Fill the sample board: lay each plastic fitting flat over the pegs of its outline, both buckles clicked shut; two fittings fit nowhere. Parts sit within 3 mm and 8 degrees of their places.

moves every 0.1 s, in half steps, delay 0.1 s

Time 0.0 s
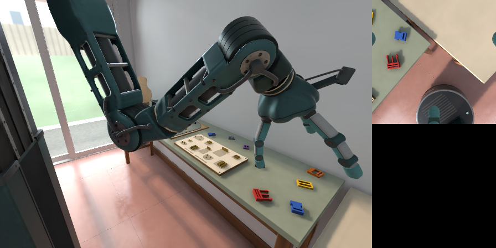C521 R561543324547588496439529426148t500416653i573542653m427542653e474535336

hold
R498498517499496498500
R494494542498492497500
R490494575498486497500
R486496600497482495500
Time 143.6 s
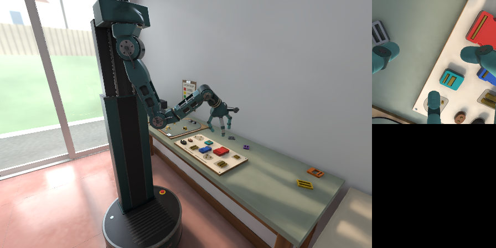C521 R553592464520598504415519451075t500447652i535520648m462522651e469571452

R544502493501510495500t500510498i491495488m511494485
R544502493501510497500t500512492i496498493m504498493
R544504493500510500500t500512489i498499498m503498495
R544504493501510502500t500512487m502499498
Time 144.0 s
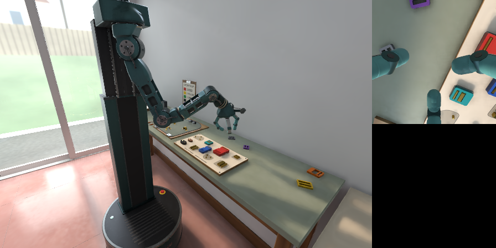C521 R562592462522598503412521457052t500462645i527516637m471517639e475569452

R544506493501510502500t500507497i497498499m503498498
R543508491500510504500t500497503i499500500m500500499
R543510491500508507500t500499499m500500499
R544510488499508510500t500502495m500500499
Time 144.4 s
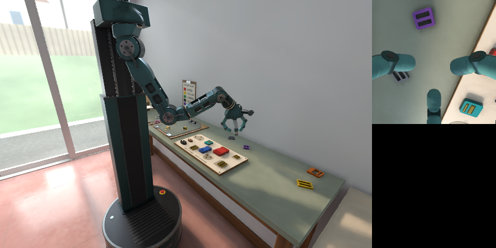C521 R572594460517598502408517464046t500466640i526515636m473515636e483565452

R542512489500510512500t500502498i498499499m503498499
R541514490500510512500t500499500i501500500m500500501
R536516491500508512500t500500499i499500500m501500500
R533516493500506512500t500502497i501501500m499501500
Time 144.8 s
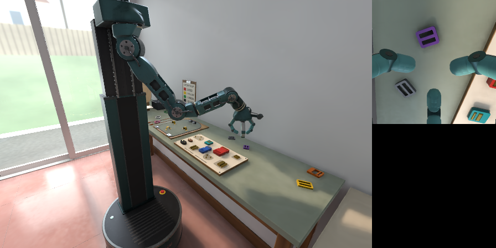C521 R580597458509600501405509470045t500467639i526515636m474515636e493558452

R528518493500506512500
R524518493499506510500
R518518494500504507500t500501500
R512518497500502504500
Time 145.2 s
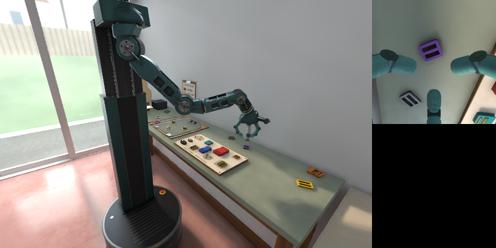C521 R584601457501600500404501473045t500469636i526515636m474515636e501551452

R506518499499502503500
R502514499
hold
hold
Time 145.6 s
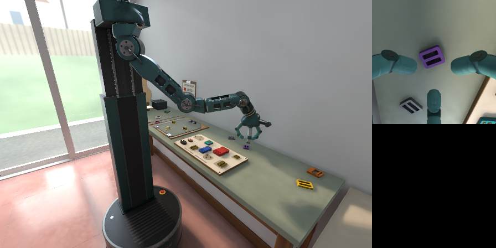C521 R585604457500600500403500474044t500469637i526515636m474515636e502550452

R500500500
hold
R500490500
R500466500501500495500
R501444497502500483500
R500432496500502468500
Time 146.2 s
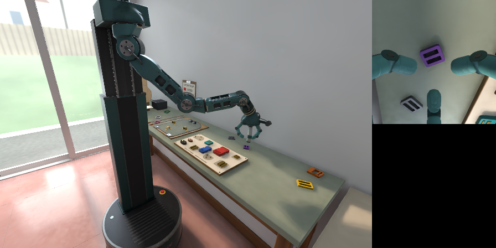C521 R586598456505600501404505474044t500469637i526515636m474515636e500552452

R499432494500502456500
R499438494501502449500
R502448492502502448500
R504456491503504452500
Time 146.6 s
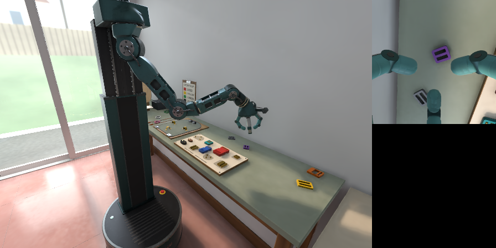C521 R586586455535594501409534476044t500469637i526515636m474515636e487562451

R506464490502504460500
R507470489502504467500
R507478489501504478500
R505488493
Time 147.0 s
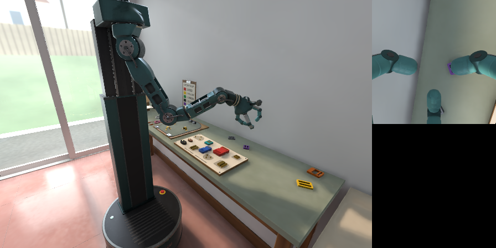C521 R588578453559581501421558479044t500469637i526515636m474515636e479567451

hold
R500500500499500498500
hold
R500500500500500500500
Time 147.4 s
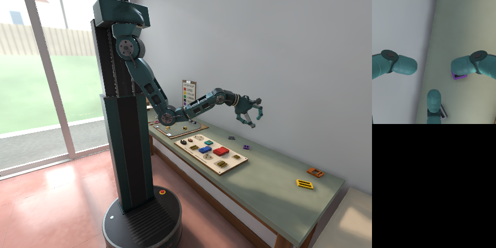C521 R589577453561579500422560479044t500469637i526515636m474515636e479567451

B496500500
B486500499
B473500497
B468500497
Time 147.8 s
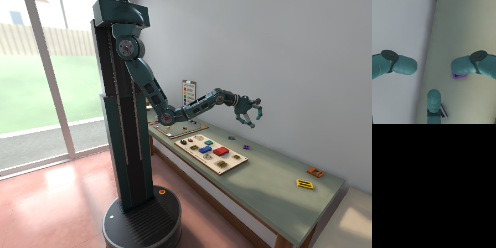C521 R587578454560580501422559480044t500469637i526515636m474515636e476567455

B474500497
hold
hold
hold
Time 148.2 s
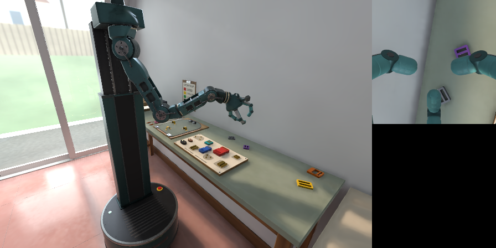C521 R581577462561579499422560480044t500469637i526515636m474515636e472567460

hold
hold
hold
hold
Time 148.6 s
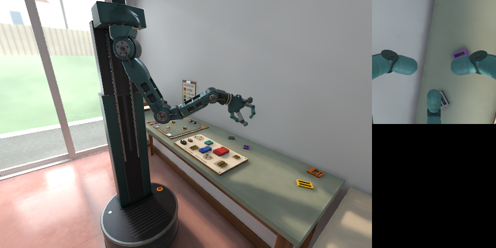C521 R582577461561580500422559480044t500469637i526515636m474515636e472567460

hold
hold
hold
hold
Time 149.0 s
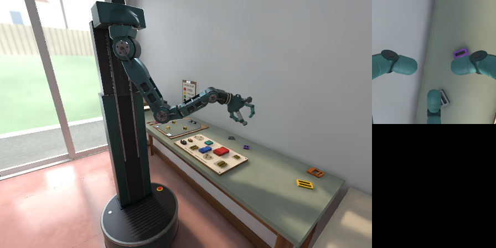C521 R582577461561580500422559480044t500469637i526515636m474515636e472567460

R498506501e500508500
R500524500e500524500
R502540499e500538500
R502544499e500544500
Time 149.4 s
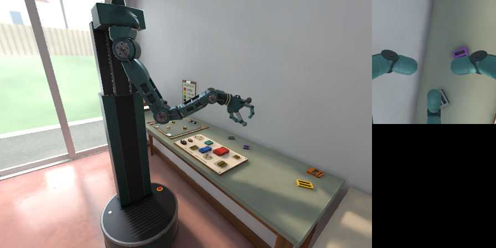C521 R582581461561580500422559480044t500469637i526515636m474515636e472571460

R500536500e500540500
R498522501e500528500
hold
hold
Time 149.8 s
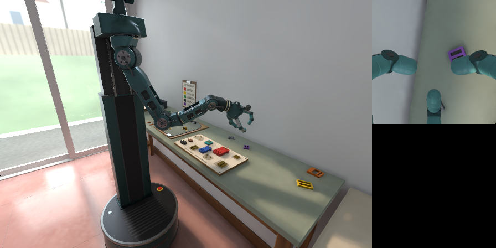C521 R582587461561579500422559480044t500469637i526515636m474515636e472577460

hold
hold
hold
R508500493502502515500
R517500486502506531500
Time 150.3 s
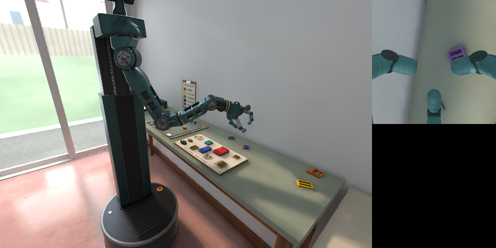C521 R582587461560580500421559480044t500469637i526515636m474515636e474576460

R520508482502506547500
R517526486502506559500
R515538489503504561500
R512548493502504556500
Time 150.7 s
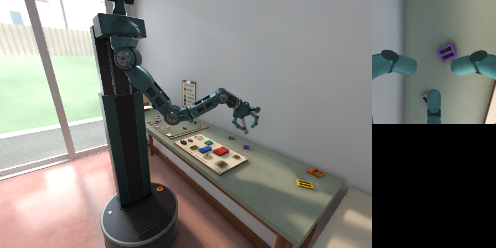C521 R585592457523597500404522485044t500469637i526515636m474515636e493562458

R506558494502502543500
R502562496500500528500
R499546498501500513500
hold
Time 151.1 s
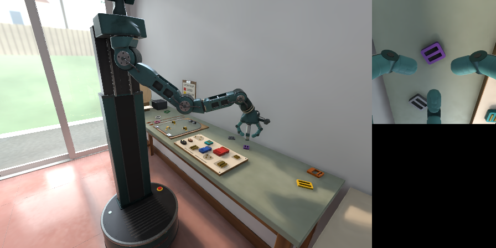C521 R585604457499600500401499486044t500469637i526515636m474515636e502551458

hold
R500500500499500498500
hold
R500502500
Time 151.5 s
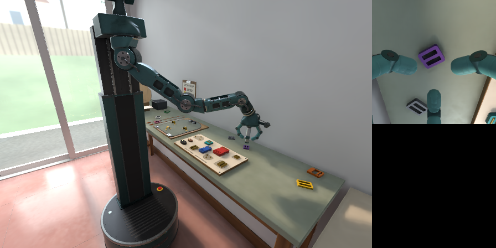C521 R585604457500600500401500486044t500469637i526515636m474515636e502552458

R500512500
R500526500
R500534500
R503536501499500498500
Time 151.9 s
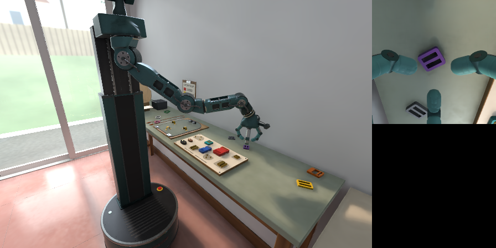C521 R585608457500600500401500486044t500469637i526515636m474515636e502552458

R503534501
R500534500
R500526500
R500518500
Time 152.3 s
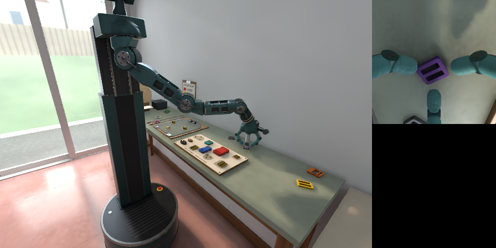C521 R585615457500600500401500486044t500469637i526515636m474515636e502552458

R500510500
hold
Rm500500501
hold
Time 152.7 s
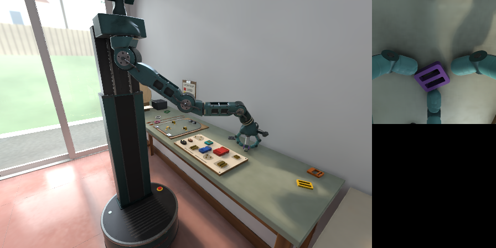C521 R586616457501600500401501486044t500470636i526515636m474515636e502551458

Rt500502500i499499501m501500501
Rt500508500i494497500m506497500
Rt500512500i490494500m510494500
R500504500t500511500i490494500m510494500
Rt500498499i500500499m501499499
Rt500498497m502499497
